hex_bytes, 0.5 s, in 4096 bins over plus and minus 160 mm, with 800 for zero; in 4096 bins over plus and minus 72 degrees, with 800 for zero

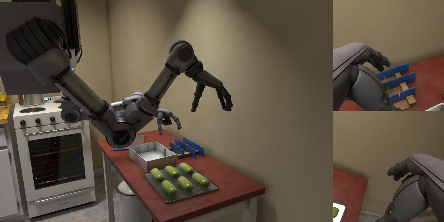R 146 216 939, 1 100 -1, 98 0 19, 96, tips 15 -12 123, 26 105 124, 5 106 125, -16 106 122, -40 102 103. L 7 413 1329, 31 88 -35, -89 13 -44, 93, tips 15 7 124, 25 -100 126, 5 -101 125, -11 -40 66, -27 -38 60. Base. Camera 553, -1 23 97, 100 2 0

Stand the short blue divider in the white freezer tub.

8008008008008008000008008008008008008008008008008008008008008008007C07B787A8028007F06F280371C8047EE8E38018008DC800800800800800800800800800800
